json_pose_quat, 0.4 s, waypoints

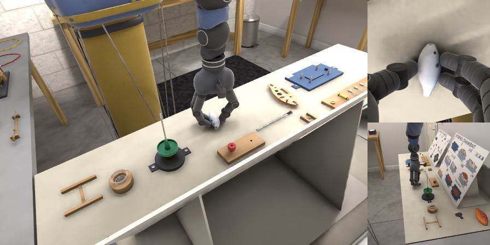R 599 103 25, 0 0 -100, -39 -92 0, 27, tips 0 -26 176, 15 24 178, -15 25 178. Base. Camera 1037 -197 484, -68 30 -66, 48 87 -10
{"arm": {"position": [0.599, 0.103, 0.025], "rotation": [0.002, -0.980, 0.197, -0.001], "gripper": 0.027, "thumb": [0.000, -0.026, 0.176], "index": [0.015, 0.024, 0.178], "middle": [-0.015, 0.025, 0.178]}, "base": [0.000, 0.000, 0.000]}

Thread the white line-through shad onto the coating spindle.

{"arm": {"position": [0.599, 0.103, 0.039], "rotation": [0.001, -0.979, 0.204, -0.002], "gripper": 0.011, "thumb": [0.000, -0.015, 0.173], "index": [0.015, 0.016, 0.176], "middle": [-0.015, 0.017, 0.175]}, "base": [0.000, 0.000, 0.001]}
